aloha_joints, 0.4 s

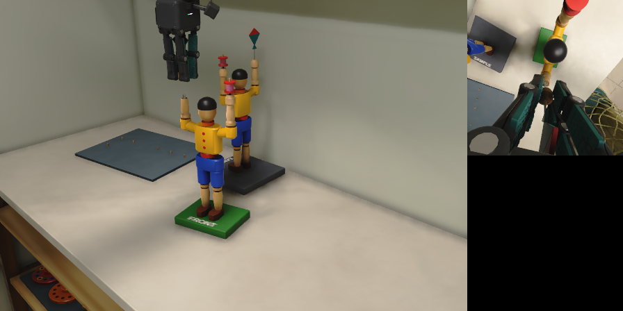R joints 164 17 -13 104 -14 -57 80, 654 -463 352, 0 1 -100, -100 -1 0, 17. Torso joints 581. Base. Camera -173 -1106 598, 78 49 -39, 52 -85 -3
[2.865, 0.302, -0.232, 1.814, -0.251, -0.996, 1.390, 0.15, 0.581, 0.000, 0.000, 0.000]

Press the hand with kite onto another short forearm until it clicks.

[2.856, 0.310, -0.232, 1.825, -0.261, -0.979, 1.395, 0.09, 0.581, 0.000, 0.000, 0.000]
